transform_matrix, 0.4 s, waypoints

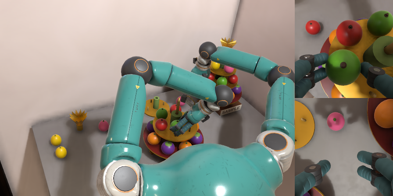R 627 -235 152, 20 0 -98, 1 -100 0, 36, tips 0 -27 146, 12 26 147, -12 26 146. L 382 -57 184, 38 42 -83, 74 -67 0, 41, tips 0 30 145, 12 -28 147, -12 -29 147. Base. Camera -392 331 967, 75 -25 -61, -27 -96 6
right matrix: 0.980 0.014 0.199 0.627 0.014 -1.000 0.005 -0.235 0.199 -0.002 -0.980 0.152; gripper: 0.036; thumb: 0.000 -0.027 0.146; index: 0.012 0.026 0.147; middle: -0.012 0.026 0.146
left matrix: 0.556 0.742 0.375 0.382 0.612 -0.671 0.419 -0.057 0.563 -0.003 -0.827 0.184; gripper: 0.041; thumb: 0.000 0.030 0.145; index: 0.012 -0.028 0.147; middle: -0.012 -0.029 0.147
base: 0.000 0.000 0.000

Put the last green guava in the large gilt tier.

right matrix: 0.980 0.014 0.199 0.627 0.013 -1.000 0.005 -0.235 0.199 -0.002 -0.980 0.152; middle: -0.012 0.027 0.147
left matrix: 0.556 0.741 0.376 0.382 0.612 -0.671 0.419 -0.057 0.562 -0.003 -0.827 0.159; gripper: 0.045; thumb: 0.000 0.032 0.146; index: 0.012 -0.030 0.147; middle: -0.012 -0.032 0.147
